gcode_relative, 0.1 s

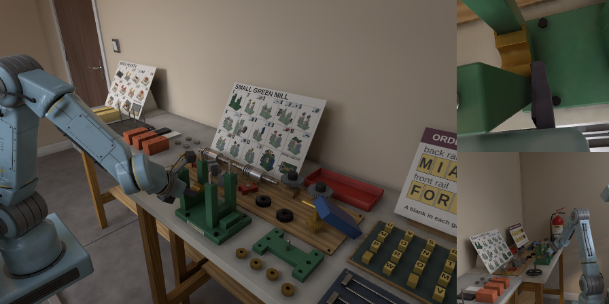R 413 -349 922, 78 0 -63, -1 -100 -1, 39. Base. Camera -3 -911 1369, 64 64 -42, 70 -71 -1

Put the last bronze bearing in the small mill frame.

G91 G1 X-1.9 Y-1.3 Z0.2 A0.0 B0.0 C0.0 S45.7
